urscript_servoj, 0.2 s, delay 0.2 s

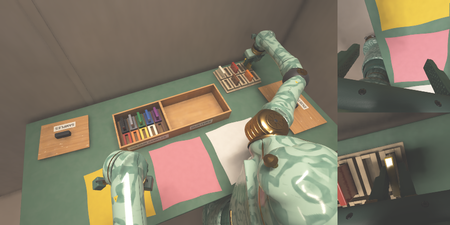R joints 113 130 -97 58 110 -88 19, 2 -826 48, 10 -22 -97, -91 -42 0, 17. L joints 133 4 -102 81 156 -105 105, 474 -32 256, 0 0 -100, 0 -100 0, 110. Torso joints 248. Base. Camera 356 78 870, 8 -54 -84, -99 -9 -4
servoj([1.9763, 2.2737, -1.6968, 1.0144, 1.9188, -1.5278, 0.3301]) # right
rq_move(216) # right
servoj([2.3250, 0.0724, -1.7801, 1.4081, 2.7195, -1.8367, 1.8398]) # left
rq_move(0) # left
set_torso([0.248])
set_base([0.000, 0.000, 0.0000])

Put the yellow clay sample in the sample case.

servoj([1.9757, 2.2760, -1.6978, 1.0193, 1.9183, -1.5271, 0.3322]) # right
rq_move(235) # right
set_base([0.000, 0.000, 0.0002])
